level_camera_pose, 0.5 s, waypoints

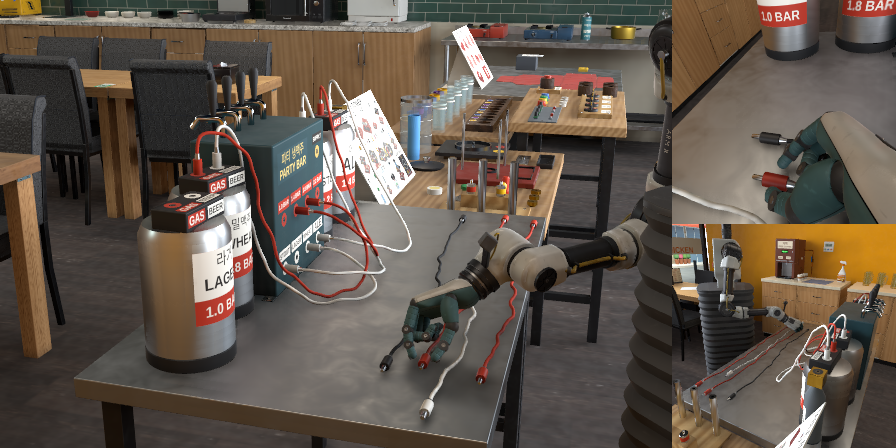R 140 611 1257, -22 74 -63, -94 0 34, 12, tips 15 28 124, 15 66 125, 6 44 74, -10 41 65, -22 39 60. Base. Camera 630, 0 30 95, 100 0 0
R535653564478574437406500534012t500500500i500500500m500500500r500500500l500500500 B500500500

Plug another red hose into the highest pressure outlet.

R535654564480574436405500530008t499503500i500495500
